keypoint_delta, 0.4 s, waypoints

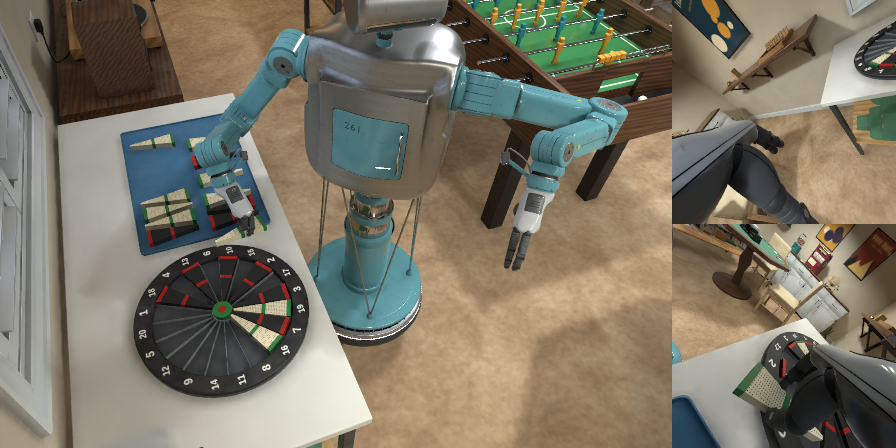R -216 1064 937, 0 100 1, 56 1 -83, 18, tips 15 24 124, 16 68 125, 7 45 63. L 416 878 737, 0 100 0, 32 0 95, 96, tips 15 12 123, 21 -106 124, 4 -106 125. Base. Camera 1149, 2 74 67, 100 -3 0

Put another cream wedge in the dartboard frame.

R542502383509501484494500511t500508498i501492498m500500500 L500500500500500500500500500 B500500500
